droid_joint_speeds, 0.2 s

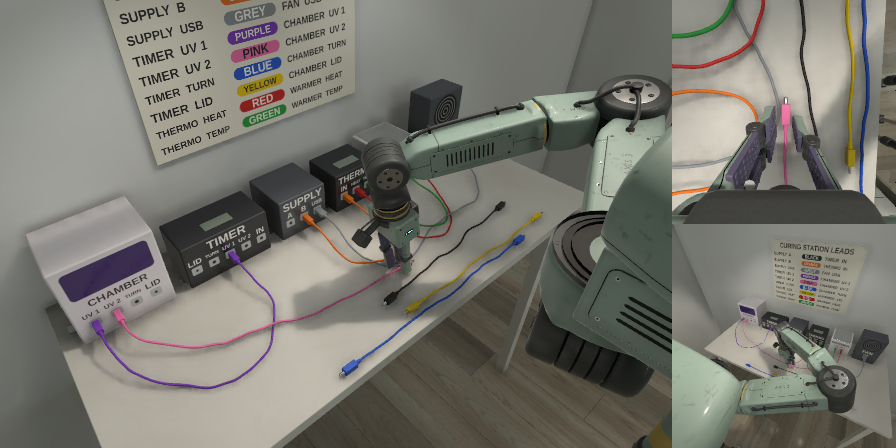R joints 72 104 -94 130 92 -88 153, 587 -97 23, -1 -21 -98, -100 10 -1, 21. Torso joints 592. Base. Camera 156 394 647, 61 -48 -63, -63 -77 -3

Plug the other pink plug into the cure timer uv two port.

[-0.01, 0.01, 0.00, 0.01, -0.01, -0.01, 0.04, 1.00, 0.000, 0.000, 0.000, 0.00]
